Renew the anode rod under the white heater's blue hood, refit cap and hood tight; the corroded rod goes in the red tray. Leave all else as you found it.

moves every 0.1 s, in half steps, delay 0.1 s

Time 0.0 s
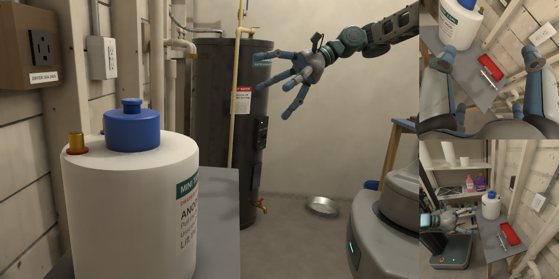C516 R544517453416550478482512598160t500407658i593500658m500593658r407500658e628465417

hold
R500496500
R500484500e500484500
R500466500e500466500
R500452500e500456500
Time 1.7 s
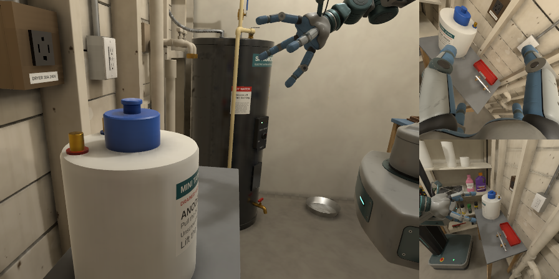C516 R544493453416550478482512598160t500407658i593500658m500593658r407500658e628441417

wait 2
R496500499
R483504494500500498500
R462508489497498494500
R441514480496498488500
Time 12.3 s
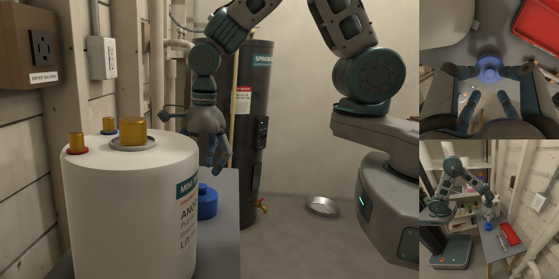C516 R495562417500600500544500590057t500462657i538500657m500538657r462500657e548448411

R497386496500520498500
R495388495500522498500
R492388489500522498500
R490390485500524498500
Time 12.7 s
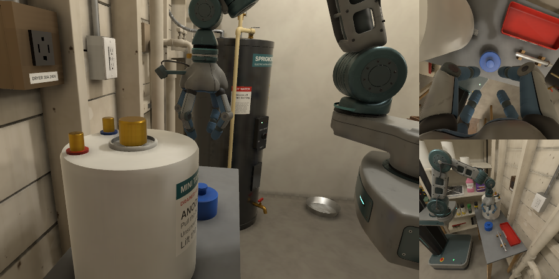C516 R495538416499600500557500582056t500462657i537500657m500537657r463500657e560442410

R479400467500524498500
R466418444500526498500
R453448422500526498500
R444476407500524500500
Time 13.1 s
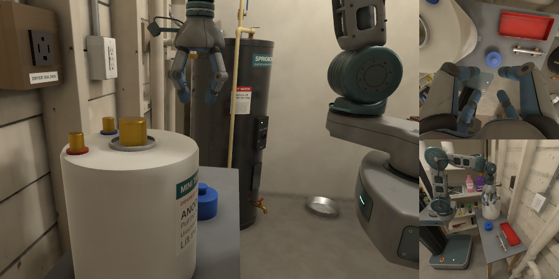C516 R491517410500600500570501571056t500462657i537500657m500537657r463500657e562440406

R441494399500522500500
R443502399500520500500e438514460
R443504401500518500500e438518458
R444506403500518500500
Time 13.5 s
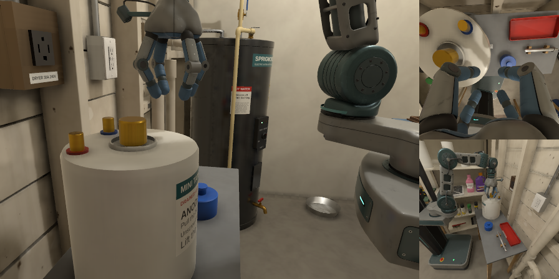C516 R479514389500600500581500558056t500462657i537500657m500537657r463500657e551442397

R447510409500518500500
R452514418500516500500
R470526448500510502500
R486540474500506502500
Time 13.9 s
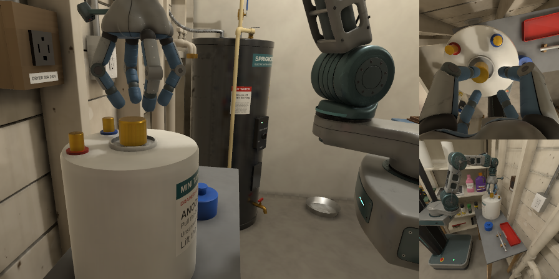C516 R468516370501600500588499547056t500462657i537500657m500537657r463500657e538446387

R497546492
R498540498
R500526500
hold
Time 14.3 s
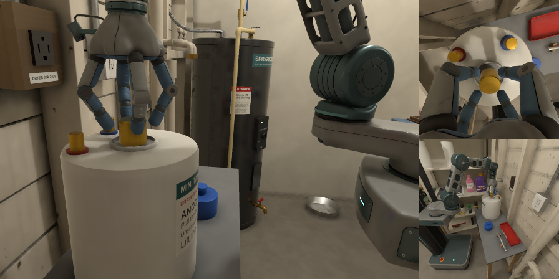C516 R466525367500600500589500545056t500462657i537500657m500537657r463500657e535447385

hold
hold
Rt500504500i496500500m500496500r504500500
hold
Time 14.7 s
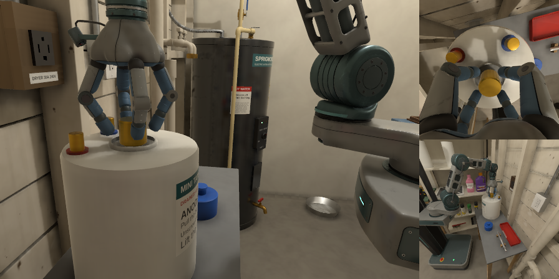C516 R466526367500600500589500545055t500463657i537500657m500537657r463500657e535447385

Rt500504500i496500500m500496500r504500500
Rt500504500i496500500m500496500r504500500
Rt500504500i496500500m500496500r504500500
Rt500504500i496500500m500496500r504500500
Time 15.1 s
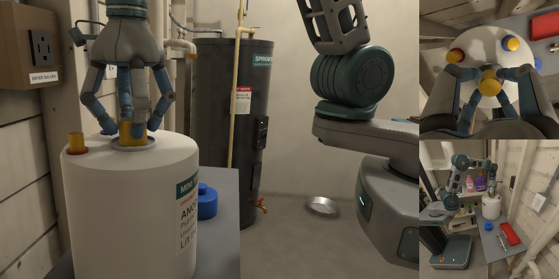C516 R466526367500600500589500545045t500468657i532500657m500532657r468500657e535447385

Rt500504500i499500500m500501500r504500500
Rt500499500i501500500m500501500r501500500
Rt500515493i475500489m500474488r524500489
Rt500531482i453500469m500453469r545500469
Rt500540471i443500449m500443450r555500449
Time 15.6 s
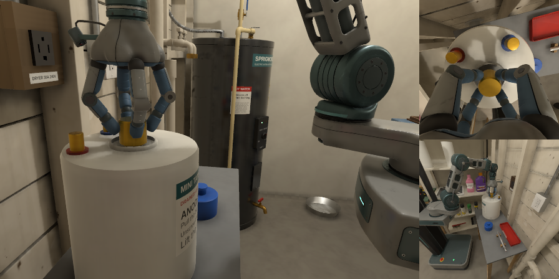C516 R466526367500600500589500545038t500472656i529500657m500530657r472500657e535447385

Rt500539473i444500450r555500450
R500498500498476500500i445500450r554500451
R500498500498434500500t500538474
R500498500500404500500
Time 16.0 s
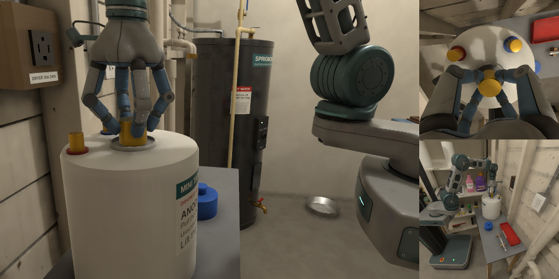C516 R466526367500600500583500556036t500473655i528500656m500529656r473500656e535447385

R500498500500394500500
R500498500498390500500
R498498500498390500500e502508512
R498498500498392500500
